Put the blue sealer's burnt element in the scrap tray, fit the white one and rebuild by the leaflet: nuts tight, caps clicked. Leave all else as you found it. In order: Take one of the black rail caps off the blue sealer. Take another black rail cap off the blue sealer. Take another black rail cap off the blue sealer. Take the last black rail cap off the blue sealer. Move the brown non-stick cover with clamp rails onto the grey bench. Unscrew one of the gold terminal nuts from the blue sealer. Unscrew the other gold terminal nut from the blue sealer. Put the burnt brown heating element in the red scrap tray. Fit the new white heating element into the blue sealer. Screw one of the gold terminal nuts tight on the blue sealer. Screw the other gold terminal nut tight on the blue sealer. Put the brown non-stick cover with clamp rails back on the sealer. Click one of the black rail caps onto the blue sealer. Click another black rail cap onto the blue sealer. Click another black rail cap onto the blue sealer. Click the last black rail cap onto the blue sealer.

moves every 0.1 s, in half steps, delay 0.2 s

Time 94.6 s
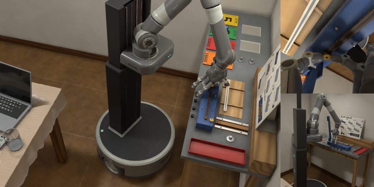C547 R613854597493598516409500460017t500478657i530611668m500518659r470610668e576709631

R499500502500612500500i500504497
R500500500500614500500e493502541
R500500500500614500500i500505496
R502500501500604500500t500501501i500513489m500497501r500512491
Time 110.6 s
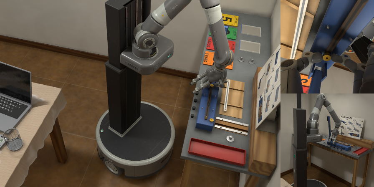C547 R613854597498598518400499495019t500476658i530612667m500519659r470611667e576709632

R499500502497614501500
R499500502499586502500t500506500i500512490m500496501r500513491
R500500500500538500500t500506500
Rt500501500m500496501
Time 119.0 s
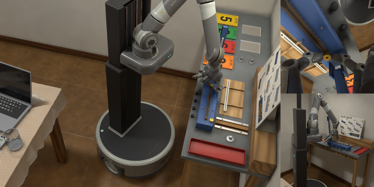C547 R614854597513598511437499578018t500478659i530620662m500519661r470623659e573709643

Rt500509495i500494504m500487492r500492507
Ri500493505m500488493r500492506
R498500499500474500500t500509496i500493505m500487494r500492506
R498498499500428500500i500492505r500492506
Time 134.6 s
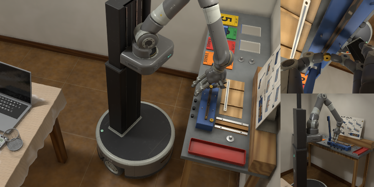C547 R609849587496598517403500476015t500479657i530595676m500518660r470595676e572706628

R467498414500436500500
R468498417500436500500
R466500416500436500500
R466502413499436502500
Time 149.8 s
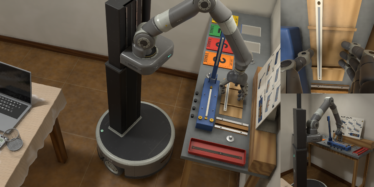C547 R645863592500600500597500474072t500450676i530546678m500546678r470547678e584717609

R498504499500498500500t500505500i500495500m500495500r500495500
R497502501500500500500t500505500i500495500m500495500r500495500
R497502501500504500500t500505500i500495500m500495500r500495500
R497502501502500501500t500505500i500495500m500495500r500495500
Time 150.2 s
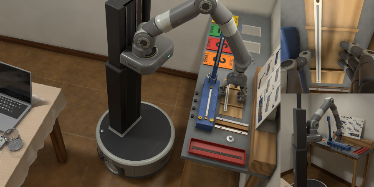C547 R645865591500600500597500475065t500455676i530542678m500543678r470543678e585719608

Rt500505500i500495500m500495500r500495500
R500502500499500502500t500505500i500495500m500495500r500495500
R500504500499502502500t500505500i500495500m500495500r500495500
R500504500500500500500t500506500i500495500m500495500r500495500
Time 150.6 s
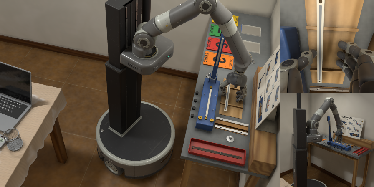C547 R645865592500600500597500474055t500459676i530536678m500537678r470538678e585719608

Rt500506500i500495500m500495500r500495500
Ri500495500m500495500r500495500
R500504500500502500500t500506500i500495500m500495500r500495500
R500504500500500500500t500506500i500495500m500495500r500495500
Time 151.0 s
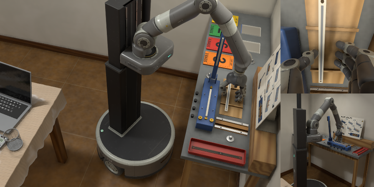C547 R645865592500600500597500474045t500463676i530530678m500532678r470532678e585719608

Rt500506500i500495500m500495500r500495500
Rt500506500i500495500m500495500r500495500
Rt500506499i500495500m500495500r500495500
R501504498t500507499i500495500m500495500r500495500
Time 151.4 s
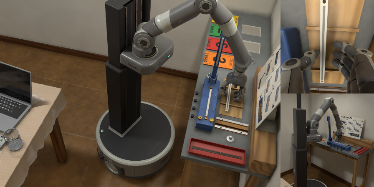C547 R645865592499600500597501474035t500467676i530525678m500526678r470526678e585719608

Ri500495500m500495500r500495500
Rt500505500i500495500m500495500r500495500
R498502499500502500500t500505500i500495500m500495500r500495500
R498502499500500500500t500505500i500495500m500495500r500495500
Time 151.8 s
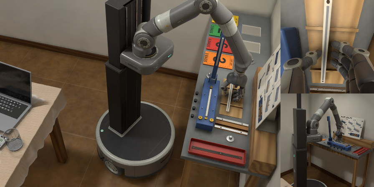C547 R645865592500600500597500474024t500473676i530519678m500521678r470520678e585719608

Rt500505500i500495500m500495500r500495500
Rt500505500i500495500m500495500r500495500
Rt500501500i500499500m500495500r500495500
Rm500495500r500499500
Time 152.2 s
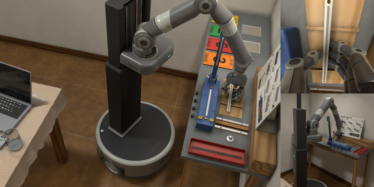C547 R645865592499600500597501474015t500476676i530514678m500515678r470515678e585719608

R500504500t500504498i500497499m500499499r500498499
R500504500t500510497i500495498m500497498r500496498
Rt500515494i500493497m500495497r500494497
Rt500515494i500493497m500494497r500494497
R500496500t500514495
R500484500m500494498r500493498
R500468500
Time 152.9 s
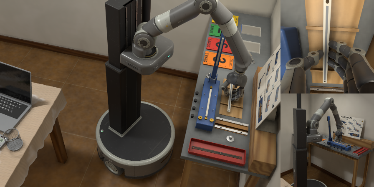C547 R645865592499600500597501474011t500478675i530512678m500512678r470513678e586719608

R499452497
R492438487
R481432474
R466446454
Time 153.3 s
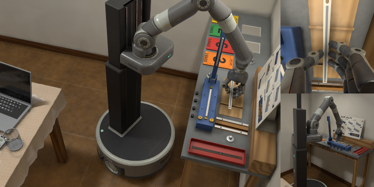C547 R645857591500600500597500474011t500478675i530512678m500512678r470513678e582715609

R453468441
R442484439
R433494442
R425500451
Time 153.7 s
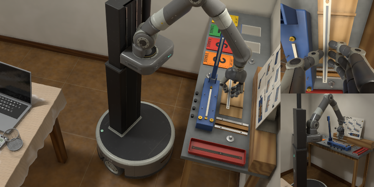C547 R636847581500600500597500474011t500478675i530512678m500512678r470513678e572708606

R422500459
R418500468
R417502477
R432506487
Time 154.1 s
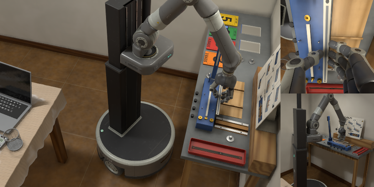C547 R620847570500600500597500474011t500478675i530512678m500512678r470513678e564703601

R454508494
R475506498
hold
hold
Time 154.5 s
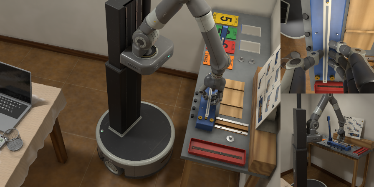C547 R606848568500600500597500474011t500478675i530512678m500512678r470513678e557700600

hold
R500504500501502498500
R498508499502502497500
R498510499502502497500
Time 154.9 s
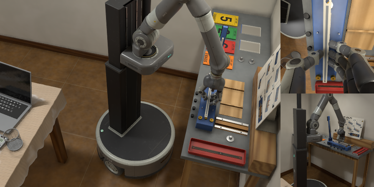C547 R606848568500600500597500474011t500478675i530512678m500512678r470513678e557700600

R499510502
R499510502
R500510500
R498510499
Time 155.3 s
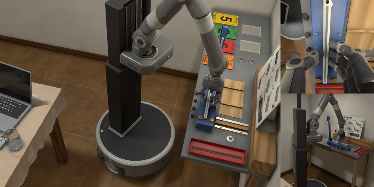C547 R606850568502600501596499473011t500478675i530512678m500512678r470513678e557700599

R500512500
R500512500
hold
hold
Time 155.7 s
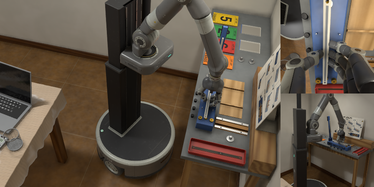C547 R606851568502600501596498473011t500478675i530512678m500512678r470512678e558701598

hold
R497498501t500502500i500497500r500497499
R497496501i500496500m500496499r500496499
R497494501t500502500i500496499m500495499r500495498
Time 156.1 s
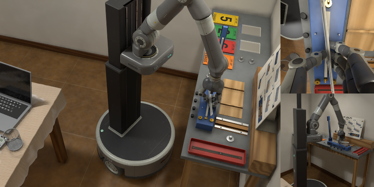C547 R606852568502600501596498473000t500488672i530508676m500509677r470509677e558701598

R498490499t500504499
R500488500t500506498i500495498m500495498r500496499
R500486500t500507498m500495498r500496499
R500486500m500494498
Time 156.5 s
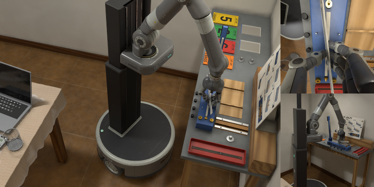C547 R606850568502600501596498473000t500487673i530506677m500508677r470507676e557701598

R500488500t500503499i500498500m500498500
R500492500t500498501i500500501m500501501r500500501
R500494500t500498501i500501501m500497499r500501501
hold
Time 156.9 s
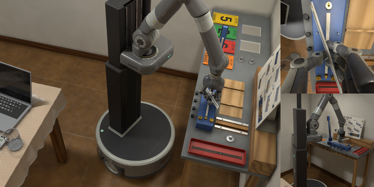C547 R606848568502600501596498473000t500491672i530502676m500509678r470504676e555699599

Rm500496499
hold
hold
R503488499503500507500
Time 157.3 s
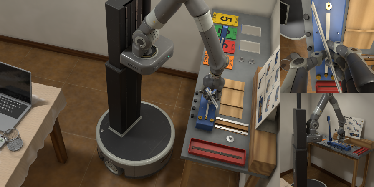C547 R606847568502600501596498473000t500489673i530503676m500508678r470504676e555699600

R508476498504502517500
R517474496503504521500t500502500m500496498
R524480496505506522500t500503499i500499500m500495498r500499500
R532486495504508519500t500504499i500498500r500498500
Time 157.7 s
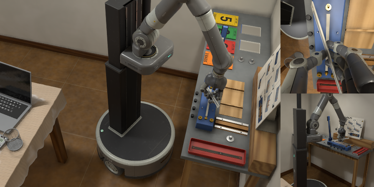C547 R607844568494600503596506472000t500488673i530503676m500508678r470504676e556699600

R537492495504510517500t500505498i500497499m500494497r500497499
R538496496503510514500t500504499i500498500m500494498r500499500
R538498496504508512500t500501500i500500501m500496498
R540502497503508509500
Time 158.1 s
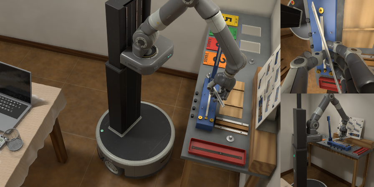C547 R614841567481598507592520466000t500489673i530502676m500508678r470503676e565704599

R542504498503508507500i500499499m500495498
R541506503502508504500
R540508505502508504500i500499499
R538510508502508504500
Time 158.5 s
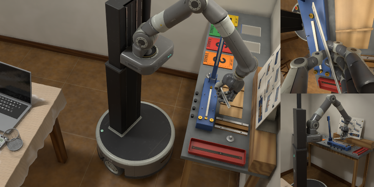C547 R623841566475596511588527461000t500489674i530502677m500508678r470503677e573711597

R537512512501508503500
R536512518500506500500
R534512522500504500500
R530514524502504501500
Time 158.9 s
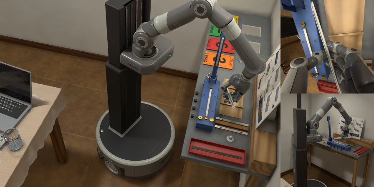C547 R631844569473595513585530456000t500489674i530502677m500508678r470503677e580717596

R527516527500504500500
R523516531500504500500
R521514533
R519516534501502498500
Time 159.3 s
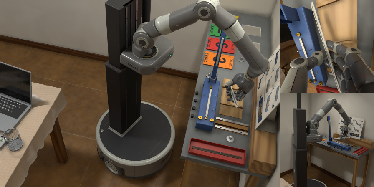C547 R638847574473595514583531454000t500489674i530502677m500508678r470503677e585721598

R516518534501502498500
R511520534500502500500
R513524532500502500500
R512528529
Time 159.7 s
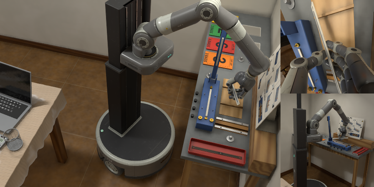C547 R642851582473595515582531452000t500489674i530502677m500508678r470503677e587724600

R509530527
R506532520
R503532514
R503520507
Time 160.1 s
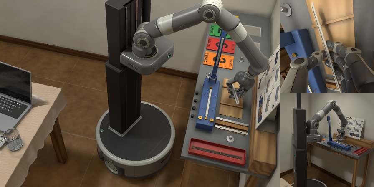C547 R644857588473595516582531452000t500489674i530502677m500508678r470503677e591727602

hold
hold
hold
R500504500
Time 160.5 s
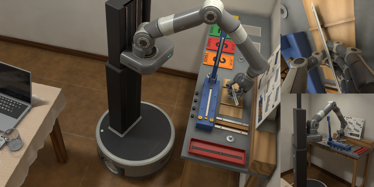C547 R644861590473595516582531452000t500489674i530502677m500508678r470503677e593730602

R500510500e505506508
R500512500
R500512500
R499510497
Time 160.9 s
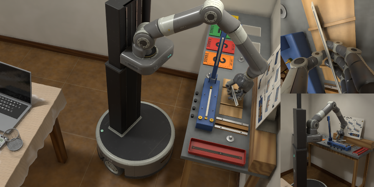C547 R644862590473595516582531452000t500489674i530502677m500508678r470503677e593730603

R498510499m500496499
R500504500t500501500m500499500
R500498500t500499500i500501500m500501500r500501500
R500496500500498500500t500498500i500503500m500502499r500502500
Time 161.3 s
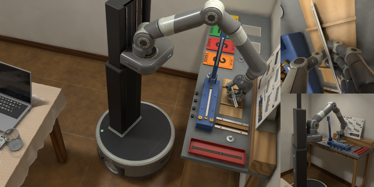C547 R644865590473595516582531452000t500489674i530502677m500508679r470503677e594732603

R500498500500496500500t500499500i500501500m500500499r500501500
R500498500499492497500t500499500i500501500m500501500r500502500
R500498500498488496500t500496500i500504500m500504500r500504500
R502498501495486492500t500486501i500518501m500514500r500517501
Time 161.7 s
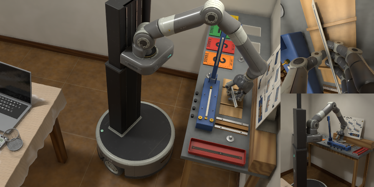C547 R644864590473595515583531454000t500487674i530504677m500510678r470505677e594732603

R502500501493484488500t500494501i500510501m500505500r500508501
R500500500494480484500t500488501i500514501m500510500r500513501
R500500500493478481500t500494501i500507501m500504500r500507501
R502500501493478478500t500488501i500512501m500511500r500512501
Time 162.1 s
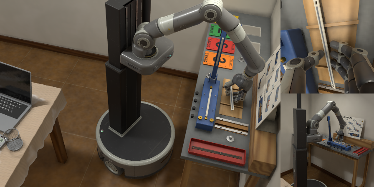C547 R645864590478597509590523463016t500479675i530516677m500518678r470516678e592729605

R501502503493478478500t500496500i500505500m500504499r500505500
R499504502494480480500t500493500i500509500m500508500r500508500
R498504499498486482500t500496500m500505500
R498502499498492489500r500505500
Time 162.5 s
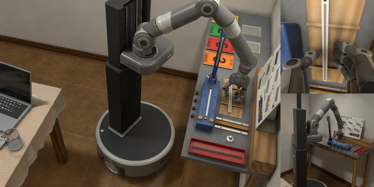C547 R645865590493600501597507478033t500470676i530526678m500527678r470526678e588722606

hold
hold
hold
R497500501500502500500t500504500i500495500m500495500r500495500
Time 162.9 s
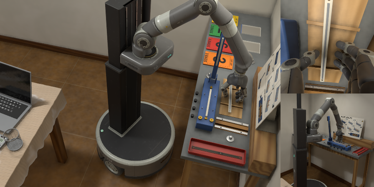C547 R645865590500600499599500483041t500467676i530532678m500531678r470531678e585719606

R494500506500506500500t500502500i500498500m500498500r500498500
R493500507503506499500t500507498i500496499m500496499r500496499
R494500506503504499500t500505500i500495500m500495500r500495500
R496502502500502500500r500495500
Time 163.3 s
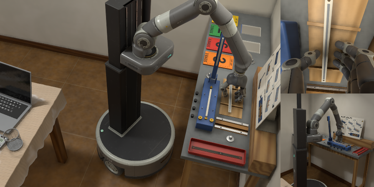C547 R645865590500600500598500481036t500469676i530529678m500529678r470529678e585719606

Rt500503501i500496500m500496500r500496500
Rt500504501i500495500m500495500r500495500
R500502500t500504500i500495500m500495500r500495500
Rt500505500i500495500m500495500r500495500
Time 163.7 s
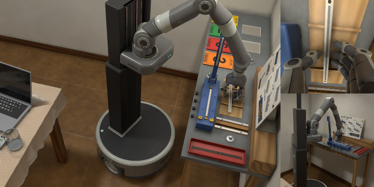C547 R644865591500600500598500479026t500474676i530524678m500524678r470524678e584719607

R502502501500502500500t500505500i500495500m500495500r500495500
R501502498500500500500t500505500i500495500m500495500r500495500
R501502498t500505500i500495500m500495500r500495500
Rt500505500i500495500m500495500r500495500
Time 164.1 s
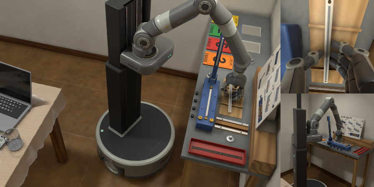C547 R644865591500600500598501478016t500478676i530518678m500518678r470518678e585719607

Rt500502500i500499500m500499500r500499500
Rt500507497i500497498m500497498r500498498
Rt500512495i500495497m500495497r500495497
Rt500514494i500494497m500493497r500493497
Ri500494498
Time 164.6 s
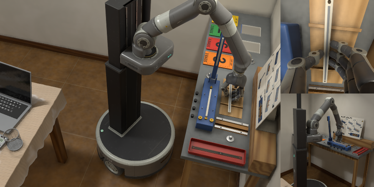C547 R644865591499600500598501479012t500479676i530515678m500515678r470515678e585719607

hold
R500494500
R500484500i500493498
R500468500
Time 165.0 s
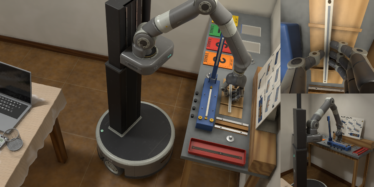C547 R644865591499600500598501479011t500481675i530515678m500515678r470515678e585719606

R498456499
R493440488
R483432475500502500500
R467446455
